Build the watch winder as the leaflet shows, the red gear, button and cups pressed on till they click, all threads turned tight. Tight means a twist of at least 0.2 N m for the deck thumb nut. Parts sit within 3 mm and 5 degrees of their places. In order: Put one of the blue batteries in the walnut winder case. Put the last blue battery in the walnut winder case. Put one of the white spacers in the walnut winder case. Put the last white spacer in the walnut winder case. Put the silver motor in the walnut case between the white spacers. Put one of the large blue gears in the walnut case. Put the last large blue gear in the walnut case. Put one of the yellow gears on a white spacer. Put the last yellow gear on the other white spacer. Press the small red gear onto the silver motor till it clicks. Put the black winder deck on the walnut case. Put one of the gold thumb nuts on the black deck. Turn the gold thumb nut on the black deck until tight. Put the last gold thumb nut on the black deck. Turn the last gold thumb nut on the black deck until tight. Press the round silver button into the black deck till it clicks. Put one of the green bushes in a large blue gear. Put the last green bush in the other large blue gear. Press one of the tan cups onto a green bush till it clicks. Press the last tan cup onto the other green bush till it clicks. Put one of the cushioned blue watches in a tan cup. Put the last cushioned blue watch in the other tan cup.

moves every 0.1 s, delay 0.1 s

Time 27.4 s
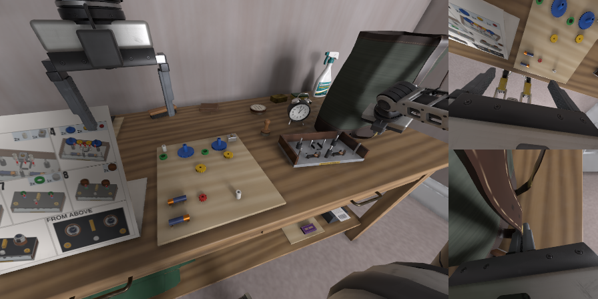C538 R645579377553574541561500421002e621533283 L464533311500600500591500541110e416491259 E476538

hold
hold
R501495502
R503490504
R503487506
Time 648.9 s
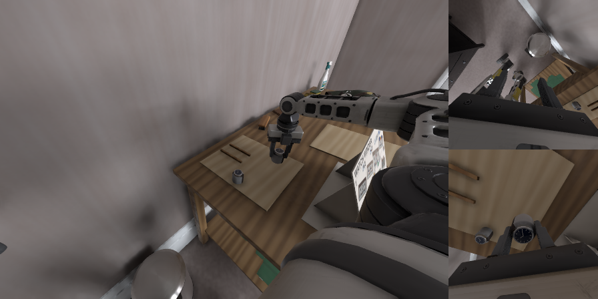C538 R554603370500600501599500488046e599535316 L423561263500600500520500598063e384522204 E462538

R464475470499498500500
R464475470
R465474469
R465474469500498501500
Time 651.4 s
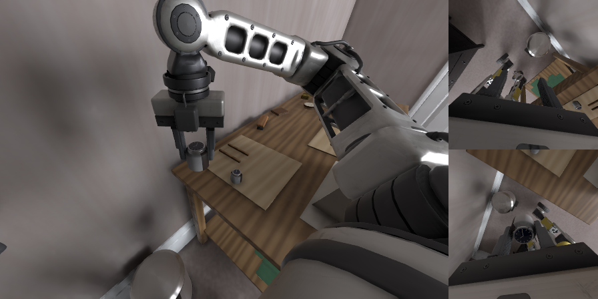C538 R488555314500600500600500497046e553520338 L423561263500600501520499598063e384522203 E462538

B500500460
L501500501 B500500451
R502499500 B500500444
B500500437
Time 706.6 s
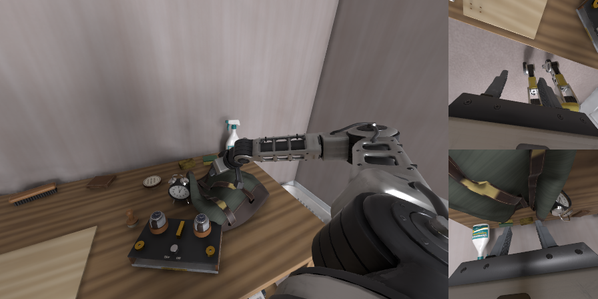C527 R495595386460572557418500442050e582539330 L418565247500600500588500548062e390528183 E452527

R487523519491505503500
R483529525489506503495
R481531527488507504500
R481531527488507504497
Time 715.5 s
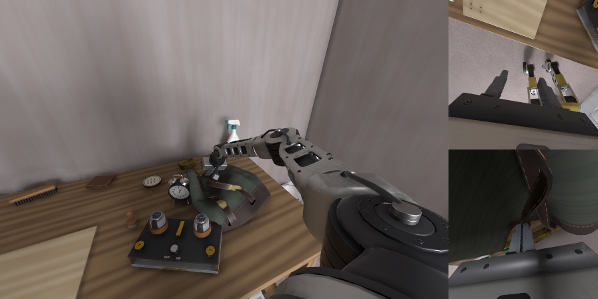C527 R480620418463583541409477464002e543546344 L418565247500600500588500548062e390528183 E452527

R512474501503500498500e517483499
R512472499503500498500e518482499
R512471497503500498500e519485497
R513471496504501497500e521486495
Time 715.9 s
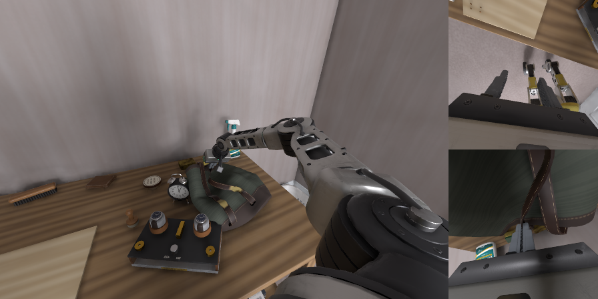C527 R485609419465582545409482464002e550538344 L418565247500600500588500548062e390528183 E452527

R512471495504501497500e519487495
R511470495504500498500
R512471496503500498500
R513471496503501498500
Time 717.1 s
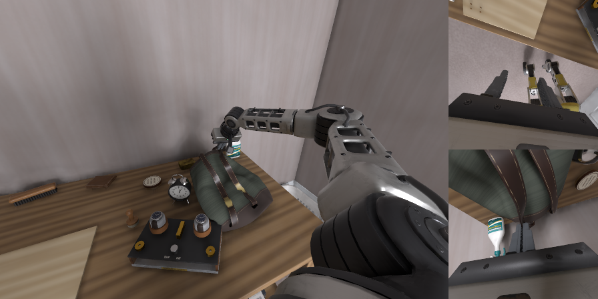C527 R496581414472578555407493463002e567531338 L418565247500600500588500548062e390528183 E452527

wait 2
R504495496
R508489492501500499500
R511484489501500498500
R513482487
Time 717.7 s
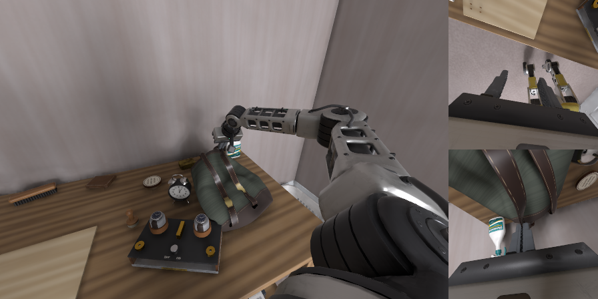C527 R498580413473578556407494463002e570532337 L418565247500600500588500548062e390528183 E452527

R514481486500500498500
R514480485501500498500
R513480485501500498500
R514481485
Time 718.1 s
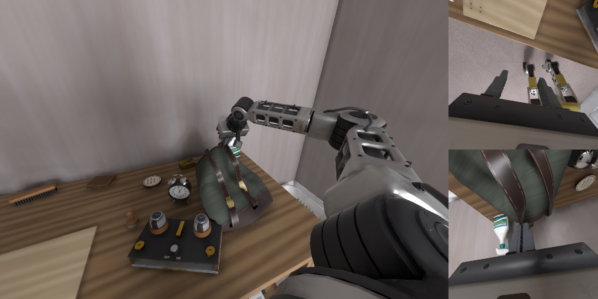C527 R504571407475578557407497463002e576533334 L418565247500600500588500548062e390528183 E452527

R514481485500500498500
R515482485501500498500
R514484484500501498500
R514486484
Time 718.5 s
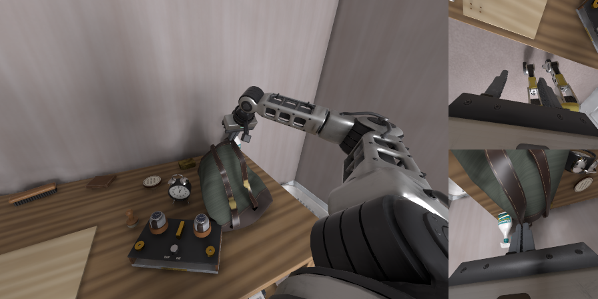C527 R510563400477579557407499463002e582536330 L418565247500600500588500548062e390528183 E452527

R513487484498501499500
R513487484498501499500
R513488484498501499500
R513489483498501499500
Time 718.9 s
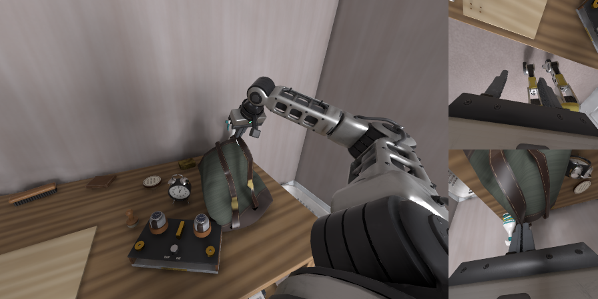C527 R516558393479580556406500465002e585538327 L418565247500600500588500548062e390528183 E452527

R513489483498502499500
R513490483498502499500
R513490483497501499500
R513490483497501499500e502508496
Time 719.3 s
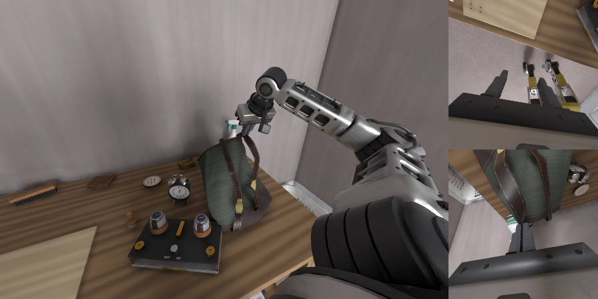C527 R521553386481582554406500467002e588540325 L418565247500600500588500548062e390528183 E452527

R512491485
R509493488499501499500
R505496493
hold
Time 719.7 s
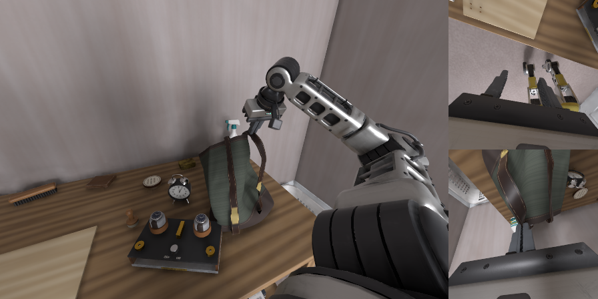C527 R526549380482583552405500468002e590543323 L418565247500600500588500548062e390528183 E452527

hold
hold
hold
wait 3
R504498494499500500500
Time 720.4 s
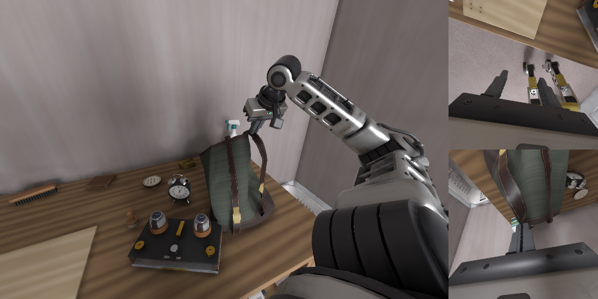C527 R527549379483584552405500468002e590543323 L418565247500600500588500548062e390528183 E452527

R507495488
R510492483498500499500
R510491481498500499500
R511492480498500499500
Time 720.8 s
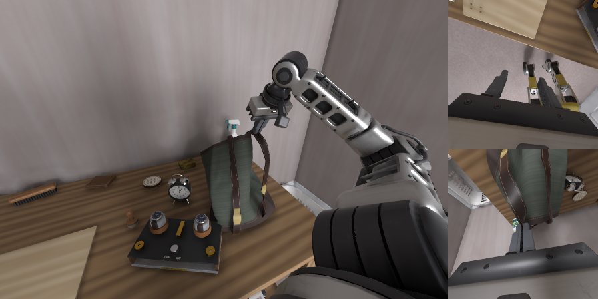C527 R529547375483585551405500468002e590544322 L418565247500600500588500548062e390528183 E452527

R512493479498500499500
R512494479497500499500
R511495479497500499500
R511497480497500499500e505501494
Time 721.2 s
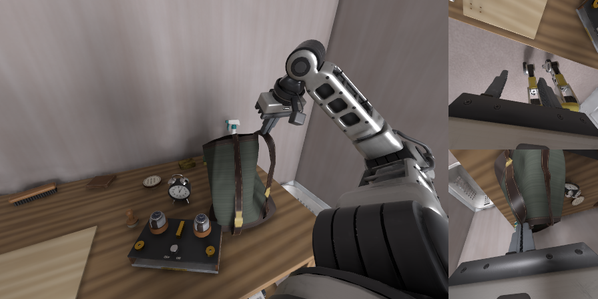C527 R534544366484586548405500468002e592546321 L418565247500600500588500548062e390528183 E452527

R511498480496500499500e510497490
R511499479496499498500e512492487
R510500479496499498500e513494486
R510501480496500498500e513494485
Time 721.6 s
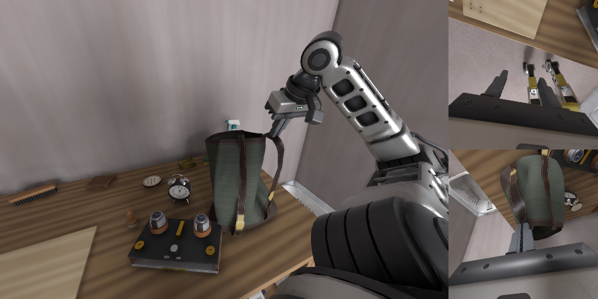C527 R539543358485589544405500468002e596545317 L418565247500600500588500548062e390528183 E452527

R510502480496500499500e511495485
R509501482496499499500e510495486
R508501485497499499500e508497488
R505500492498500499500e505497493
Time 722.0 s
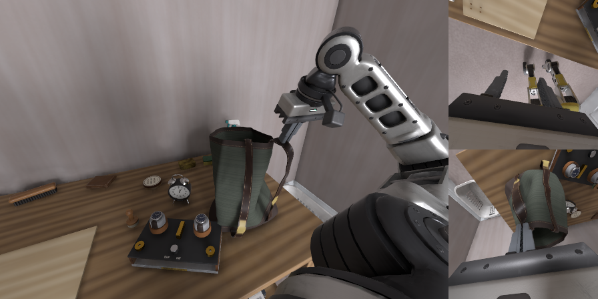C527 R543544349487591539406500467002e600543310 L418565247500600500588500548062e390528183 E452527

R502500497e502500498
hold
hold
hold
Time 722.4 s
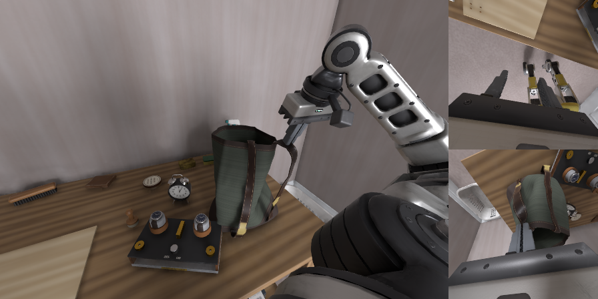C527 R544544347487592537406500467002e602542308 L418565247500600500588500548062e390528183 E452527

hold
hold
hold
hold
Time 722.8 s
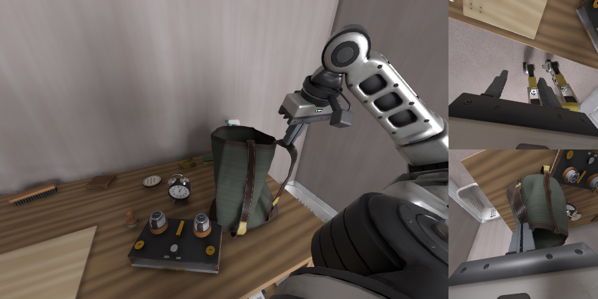C527 R544544347487592537406500467002e602542308 L418565247500600500588500548062e390528183 E452527

hold
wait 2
R499499500
B500500498
R499500500 L500500501 B500500497
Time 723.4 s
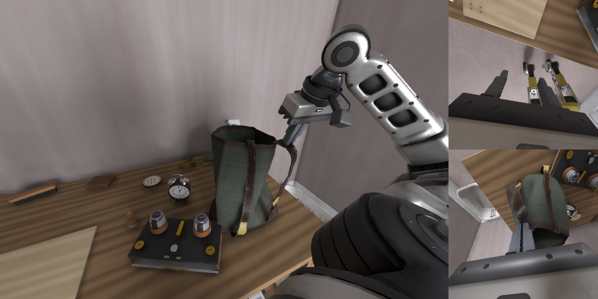C527 R544544347487592537406500467002e601542309 L418565247500600500588500548062e390528183 E452527

R498500500500499500500 L501500502500501500500 B500500495
R497500501 L501500502 B500500494
R496499501500499500500 L501500502 B500500493
R495499501500499500500 B500500492
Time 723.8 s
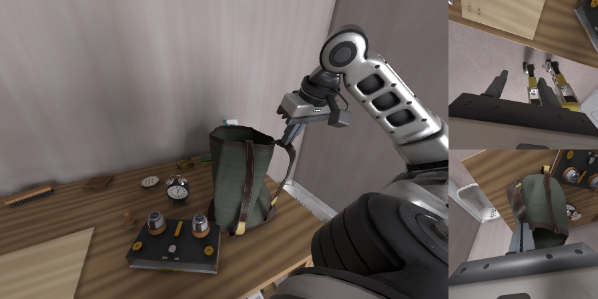C527 R543544347487592537406500466002e601542309 L418565248500600500588500547062e390528184 E452527

R494499501500499500500 L500500502 B500500490
R493500501500498500500 L500500502500501500500 B500500489
R492500502 L501500502 B500500488
R491499502500498500500 B500500487
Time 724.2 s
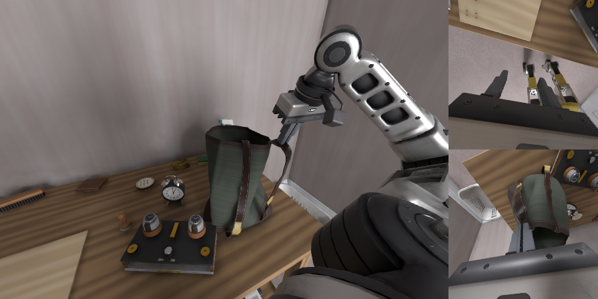C527 R540544348486592537407500464002e600541311 L418565249500600500589500547062e390528185 E452527

R490499502500498500500 L501500502 B500500486
R489499502500497500500 L500500502500501500500 B500500485
R488499503500497500500 L500500502 B500500483
R487499503500497499500 L501500501 B500500482
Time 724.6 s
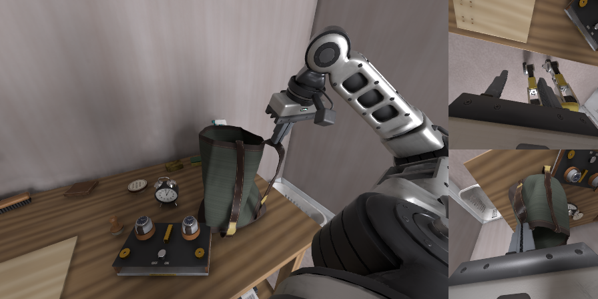C527 R536544349484592536408500461002e598540314 L419565249500600500589500546062e390528186 E452527

R486500502500497499500 L501500501 B500500482
R484500502500497500500 B500500481
R483499502500496500500 L500500501500501500500 B500500480
R483499502500496500500 L501500502 B500500479
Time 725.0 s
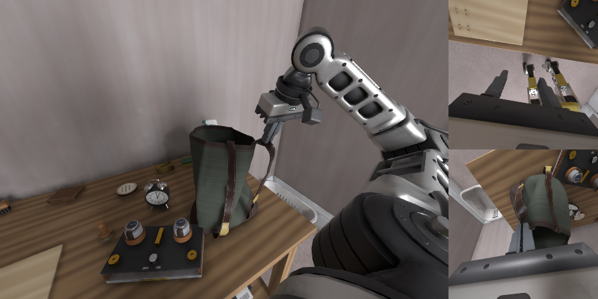C527 R530544350483592535410500457002e595538318 L419565250500600500589500545062e390528187 E452527

R483499502500496500500 B500500478
R482499502500496500500 L500500501 B500500477
R481499501501496500500 L500500501 B500500477
R480499501501496500500 B500500477
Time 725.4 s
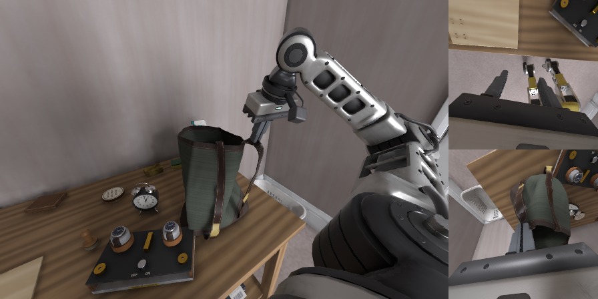C527 R522544351481592534413500451002e590536323 L419565251500600499590501545062e390528187 E452527

R479499501500495500500 B500500476
R479499501500495500500 L501500500 B500500476
R479499500500495500500 L501500501500501500500 B500500476
R478499500500495500500 B500500475
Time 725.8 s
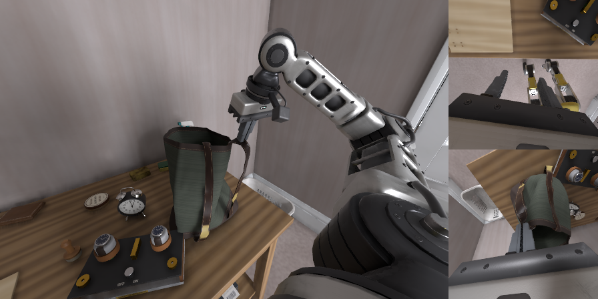C527 R513544352479592533416500445002e584535329 L419565251500600499590501545062e390528188 E452527

R478499499500495500500 B500500475
R478499499500495500500 B500500475
R478499499500495500500 B500500475
R478500498500495500500 B500500475
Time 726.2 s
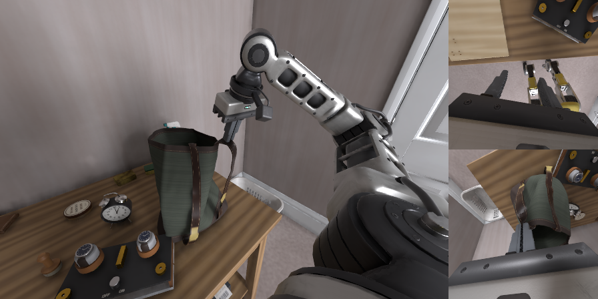C527 R503544352476592531421500439002e576533334 L419565251500600499590501544062e390528188 E452527

R478500497500495500500e485495508 B500500475
R478499497501495500500 B500500475
R478498497501495500500 B500500475
R478499497500495500500 B500500476
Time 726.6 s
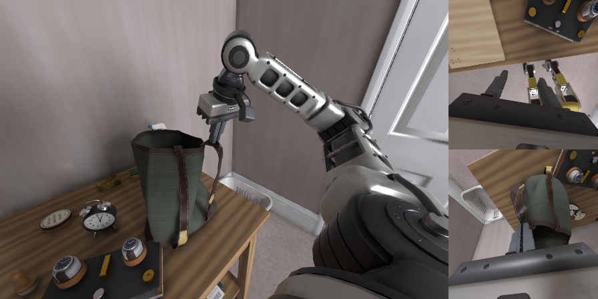C527 R493545351474592529426500433002e569532338 L419566251500600499590501544062e390528188 E452527

R478499496500495500500 B500500477
R479499496500495500500 L500500499 B500500477
R479499496500496500500 B500500477
R480500495500496500500 B500500478
